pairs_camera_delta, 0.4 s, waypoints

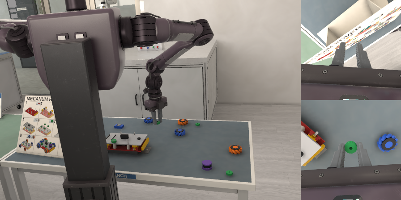R 37 107 1480, 9 94 32, 79 -27 55, 24. L -478 -76 1445, 9 94 32, 49 24 -84, 22. Base. Camera 1482, -9 -94 -32

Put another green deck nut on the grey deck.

R: position x=-149 y=-6 z=-24 rotation rx=-2.1 ry=-18.1 rz=-6.0 grip=-24 | L: position x=-1 y=+0 z=+1 | base forward=+0 left=+0 turn_left=+0.0
